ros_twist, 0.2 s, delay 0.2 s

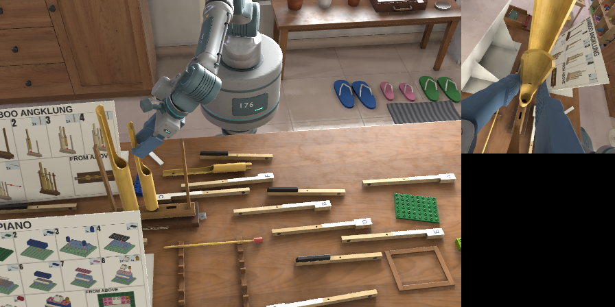R 619 -448 1066, -17 -65 -74, -97 23 1, 32. Base. Camera 1542 -446 1959, -66 17 -73, 26 96 -1

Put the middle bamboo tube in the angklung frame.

twist: {linear: {x: -0.001, y: 0.001, z: -0.022}, angular: {x: 0.00, y: 0.00, z: 0.00}}
gripper: {position: 0.000}
cmd_vel: {linear: {x: 0.000, y: 0.000}, angular: {z: 0.00}}
